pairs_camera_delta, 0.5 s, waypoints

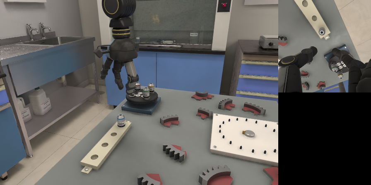R -53 -23 727, 3 92 40, -55 -32 77, 40, tips 0 -32 176, 30 124 157, 0 31 178, -30 124 157. Camera 428, -3 -92 -39

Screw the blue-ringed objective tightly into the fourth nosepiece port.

position x=-16 y=+40 z=-11 rotation rx=-2.0 ry=-48.8 rz=-21.1 grip=+1 thumb thumb_x=+0 thumb_y=+1 thumb_z=+0 index index_x=+0 index_y=+0 index_z=+0 middle middle_x=+0 middle_y=+0 middle_z=+0 ring ring_x=+0 ring_y=+0 ring_z=+1
